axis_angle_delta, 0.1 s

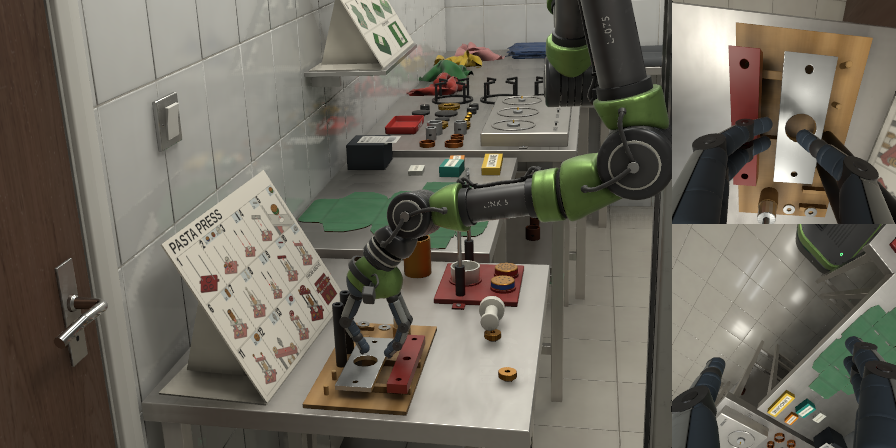R 65 -680 1109, 0 0 -100, 70 71 0, 126, tips 0 -75 146, 12 74 147, -12 74 147. L 375 198 838, 0 6 -100, 100 1 0, 26, tips 0 22 145, 12 -21 146, -12 -21 146. Base. Camera 37 1556 1522, 26 -91 -32, -96 -26 -7

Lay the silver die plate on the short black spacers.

right position: 0.0 0.0 0.0; rotation: -0.14 0.99 -0.01 0.1; middle: 0.0 0.0 0.0
left position: 0.3 0.1 -1.6; rotation: -0.94 -0.34 -0.03 0.8; gripper: 2.6; thumb: 0.0 0.0 0.0; index: 0.0 0.1 0.0; middle: 0.0 0.0 0.0
base: 0.0 0.0 0.0
